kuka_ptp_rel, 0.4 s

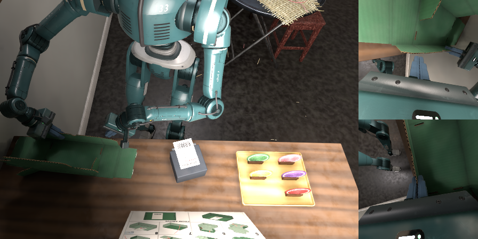R joints 41 46 -48 79 85 -83 -82, 472 -252 47, -9 44 -89, 98 21 0, 3. L joints 30 15 -49 102 47 -75 68, 417 -58 86, 14 -58 -80, 16 -78 60, 0. Torso joints 428. Base. Camera 755 301 939, -50 -12 -86, -30 95 5

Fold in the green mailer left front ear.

R: GRIP(0.4)
L: PTP_REL {A1 -5.50, A2 2.23, A3 -1.31, A4 -3.59, A5 -1.55, A6 7.75, A7 -4.79}
L: GRIP(5.0)
